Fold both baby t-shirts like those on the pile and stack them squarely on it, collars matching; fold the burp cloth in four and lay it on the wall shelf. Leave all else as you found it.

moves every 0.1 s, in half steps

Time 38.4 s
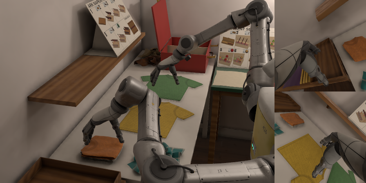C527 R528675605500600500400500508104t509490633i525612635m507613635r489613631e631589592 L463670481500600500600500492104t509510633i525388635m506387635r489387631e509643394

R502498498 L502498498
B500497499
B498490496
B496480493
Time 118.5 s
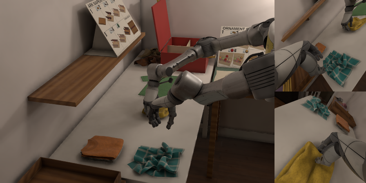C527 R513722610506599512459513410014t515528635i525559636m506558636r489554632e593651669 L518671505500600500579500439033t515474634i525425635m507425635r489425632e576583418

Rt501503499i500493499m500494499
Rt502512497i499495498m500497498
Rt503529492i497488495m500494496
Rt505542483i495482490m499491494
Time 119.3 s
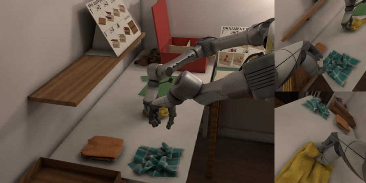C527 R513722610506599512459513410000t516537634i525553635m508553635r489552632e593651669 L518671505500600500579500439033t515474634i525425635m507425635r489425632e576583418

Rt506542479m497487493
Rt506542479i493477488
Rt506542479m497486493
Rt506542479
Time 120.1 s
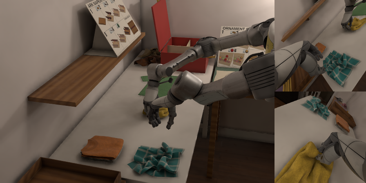C527 R513722610505599512459513410000t516538634i525553635m506553636r489552632e593651669 L518671505500600500579500439033t515474634i525425635m507425635r489425632e576583418

R507482505498500502500t506543478
R510464512496500501500t506543478
R512448518493500503500t506543478
R513438522492500503500t506543478
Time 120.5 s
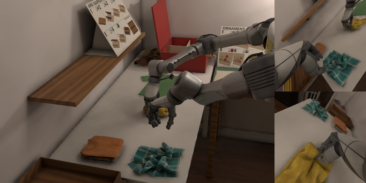C527 R514716612504599509459510409000t516538634i525553635m506553636r489552632e595647673 L517671505500600500579500439033t515474634i525425635m507425635r489425632e576583418

R515438524492500503500t506543478
R514440528489500505500t506543478
R514442532489500505500t506543478
R515444535487500504500t506543478
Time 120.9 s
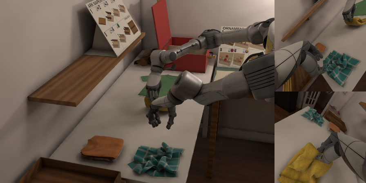C527 R516704617501600502459503409000t517539634i525553635m506553636r489552632e601643680 L517671505500600500579500439033t515474634i525425635m507425635r489425632e576583418

R514442532487500504500t506543478
R514444530487502504500t506542478
R514442530487506504500t506542478e532476529
R516442531485510506500t506542478e536478529
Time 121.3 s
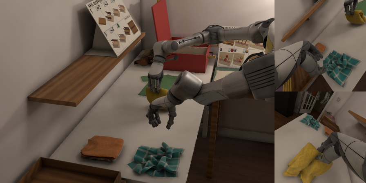C527 R519692624497600494457493410000t517539634i525553636m506553637r489552632e608638687 L517671505500600500579500439033t515474634i525425635m507425635r489425632e576583418

R514440530485512508500t506542478e538484528
R513446524483516508500t506542478e543488526
R510450518482522510500t506542478
R506456511482524512500t506542478
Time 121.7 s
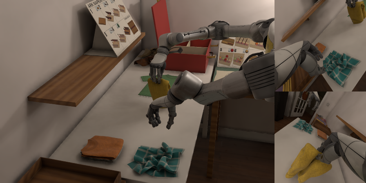C527 R520681628489598483448480417000t517539634i525553636m506553637r489552632e617635693 L518671505500600500579500439033t515474634i525425635m507425635r489425632e576583418

R505462505484526512500t506542478
R504470501486526510500t506542478
R504474499486528510500t506542478
R502480498488528512500t506542478
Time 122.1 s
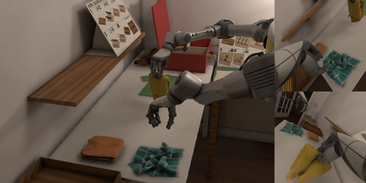C527 R520674629478595476435468431000t517539634i525553636m506553637r489552632e625635697 L518671505500600500579500439033t515474634i525425635m507425635r489425632e576583418

R503486496490528513500t506542478
R503490494490524511500t506542478
R503494494493518507500t506542478
R503498496497512506500t506542478
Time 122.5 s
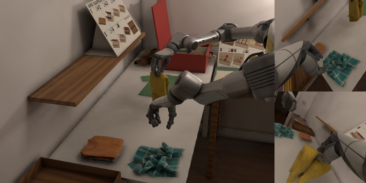C527 R520671628468591475428460444000t517539634i525553636m506553637r489552632e631641697 L518671505500600500579500439033t515474634i525425635m507425635r489425632e576583418

Rt506542478
Rt506542478
Rt506542478
Rt506542478
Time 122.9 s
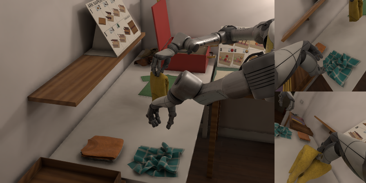C527 R520671628466591476426458447000t517539634i525553636m506553637r489552632e632643696 L518671505500600500579500439033t515474634i525425635m507425635r489425632e576583418

Rt506542478
Rt506542478
R502500498t506542478
Rt506542478
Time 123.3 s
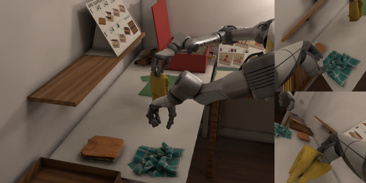C527 R520672628466591476426458447000t517539634i525553636m506553637r489552632e632643696 L518671505500600500579500439033t515474634i525425635m507425635r489425632e576583418

Rt506542478
Rt506542478
Rt506542478
Rt506542478
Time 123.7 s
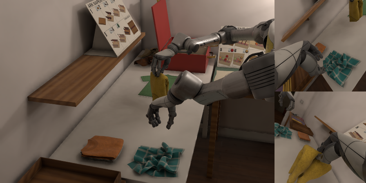C527 R520672627466591476426458447000t517539634i525553636m506553637r489552632e632644696 L518671505500600500579500439033t515474634i525425635m507425635r489425632e576583418

Rt506542478
Rt506542478
Rt506542478
Rt506542478
Rt506542478
Rt506542478
Rt506542478
Rt506542478
Rt506542478 B500507500
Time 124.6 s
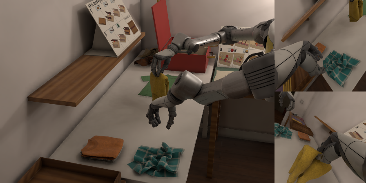C527 R520672627466591476426458447000t517539634i525553636m506553637r489552632e632644696 L518671505500600500579500439033t515474634i525425635m507425635r489425632e576583418

Rt506542478 B500520500
Rt506542478 B500536499
Rt506542478 B500548500
Rt506542478 B500557500
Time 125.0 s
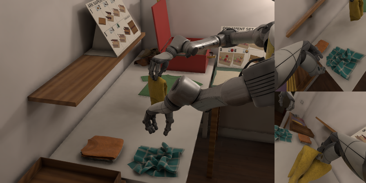C527 R515672613466591475426458447000t517539634i525554636m506553637r489552632e628644684 L513671490500600500579500439033t515474634i525425635m507425635r489425632e572583405

Rt506542478 B500560500
Rt506542478 B500558499
Rt506542478 B500551500
Rt506542478 B500540500
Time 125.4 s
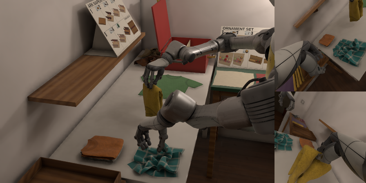C527 R508672590466591476426458447000t517539634i525554636m506553637r489552632e621644662 L506671467500600501579500439033t515474634i525425635m507425635r489425632e565583383

Rt506542478 B500525500
R505498507498500500500t506542478
Rt506542478
Rt506542478
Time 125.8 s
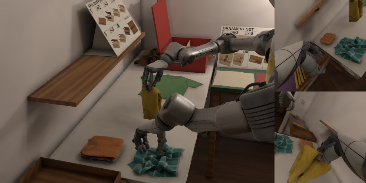C527 R507672587466591475426458447000t517539634i525554636m506553637r489552632e619643656 L505671465500600500579500439033t515474634i525425635m507425635r489425632e562583377

Rt506542478
Rt506542478
Rt506542478
Rt506542478
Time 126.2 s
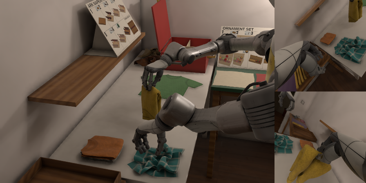C527 R507672586466591475426458447000t517539634i525554636m506553637r489552632e619643656 L505671464500600500579500439033t515474634i525425635m507425635r489425632e563583377

Rt506542478
Rt506542478
Rt506542478
Rt506542478
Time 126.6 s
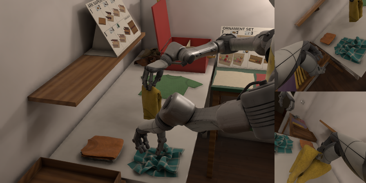C527 R507672587466591475426458447000t517539634i525554636m506553637r489552632e619643656 L505671464500600500579500439033t515474634i525425635m507425635r489425632e563583377

R507498495502504498500t506542478
R513498492503510494500t506542478
R520500487505518491500t506542478
R527500484508526487500t506542478
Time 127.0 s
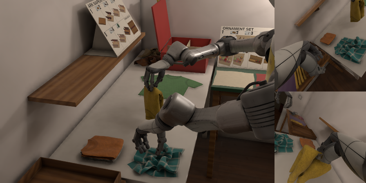C527 R510672585469593481420463453000t517539634i525554636m506553637r489552632e619646655 L505671464500600500579500439033t515474634i525425635m507425635r489425632e563583377

R531500480508532485500t506542478
R531502480509534483500t506542478
R529504480509534483500t506542478
R529504480507532481500t506542478
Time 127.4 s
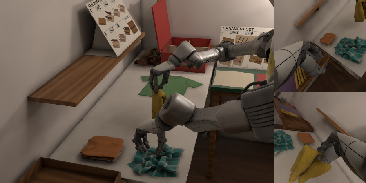C527 R516673582477597493407476472000t517539634i525554636m506553637r489552632e616652651 L505671464500600500579500439033t515474634i525425635m507425635r489425632e563583377

R529504480505532480500t506542478
R527504482505532480500t506542478
R527504482505534480500t506542478
R527506482503534480500t506542478
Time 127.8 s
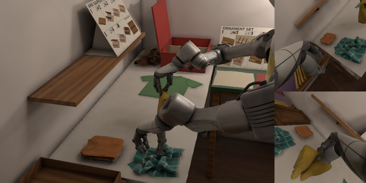C527 R522674579489599499401489494000t517540634i525554636m506553637r489552632e608655647 L505671464500600500579500439033t515474634i525425635m507425635r489425632e563583377

R527506484503534482500t506542478
R527508484501534482500t506542478
R527510484499534482500t506542478
R524514485499532480500t506541478
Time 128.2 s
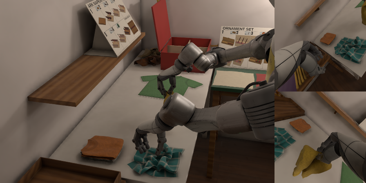C527 R527677575501600499402501519000t517540634i525554636m506553637r489552632e600657641 L505671464500600500579500439033t515474634i525425635m507425635r489425632e563583377

R518522488497526477500t506541478i492475487e467498479
R509534493494518471500t506541478e473480494
R494544501492512471500t506542478e478480497
R478552509494506475500t506542477e485494494
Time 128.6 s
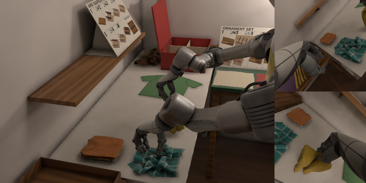C527 R528684574520598494407521530000t517540634i526553635m506553637r489552632e595656638 L505671464500600500579500439033t515474634i525425635m507425635r489425632e563583377

R470554512493500481500t506542477
R468552512494498487500t506542477
R464550513495500491500t506542477
R462550515497500493500t506542477
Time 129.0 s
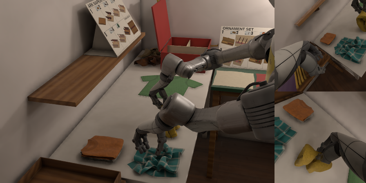C527 R521696576530595490410532529000t517540634i526553635m506553637r489552632e593657636 L505671464500600500579500439033t515474634i525425635m507425635r489425632e563583377

R459548516499500494500t506542477
R457546516t506542477
R457544516500500500500t506542477
R458542514t506542477
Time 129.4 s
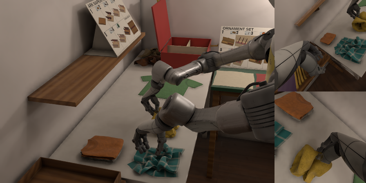C527 R512705579533594490411535528000t517540634i526553635m506553637r489552632e590659632 L505671464500600500579500439033t515474634i525425635m507425635r489425632e563583377

R457542516t506542477e488518474
R455542516501500504500t506542477e488520472
R455540516501500506500t506542477
R453536515503500508500t506542477
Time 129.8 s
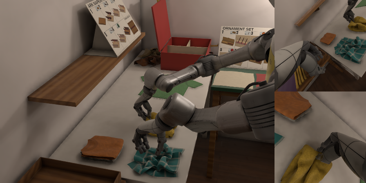C527 R502714582532594490410534528000t517540634i526553635m506553637r489552632e587662627 L505671464500600500579500439033t515474634i525425635m507425635r489425632e563583377

R451532519502500512500t506542477
R449528519504500517500t506542477
R455520518506500517500t506542477
R464512511506500515500t506542477
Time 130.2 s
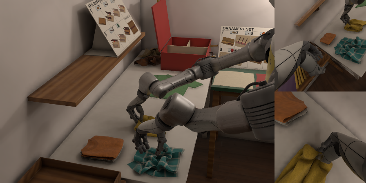C527 R493720586525597492408526529000t517540634i526553635m506553637r489552632e584664623 L505671464500600500579500439033t515474634i525425635m507425635r489425632e563583377

R479506507505500511500t506542478
Rt506542478
R500500502499500504500t506542477
Rt506542477
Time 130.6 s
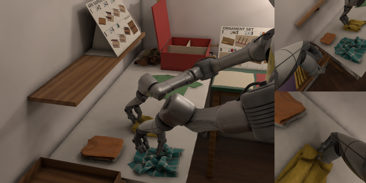C527 R489721586520598494407521530000t517540634i526553635m506553637r489552632e584664622 L505671464500600500579500439033t515474634i525425635m507425635r489425632e563583377

Rt506542477
Rt506542478
Rt505540480i492477488m499487492
R502498500501500504500t502523490i497494497m500499496r499509501
R502496502503500507500t498496499i500513501m500516500r500518501
R502496502503500508500t497480501i499525500m500525500r500527500
